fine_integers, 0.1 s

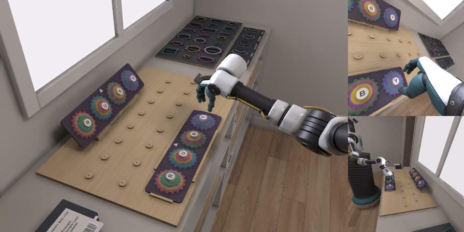R 482 -652 105, 1 0 -100, 70 -72 0, 46, tips 15 17 125, 24 78 125, 7 78 125, -10 40 66, -21 39 59. Base. Camera 264 257 756, 28 -74 -61, -93 -37 2
48227,-65245,10514,29116,11794,93,4606,1484,1679,12464,2369,7773,12539,658,7798,12520,-963,4027,6596,-2136,3944,5950,0,0,0

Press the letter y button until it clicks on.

46830,-65198,14509,29146,11820,90,4976,1488,1453,12454,2364,7931,12529,656,7957,12512,-964,4030,6608,-2117,3943,5965,-6,7,1
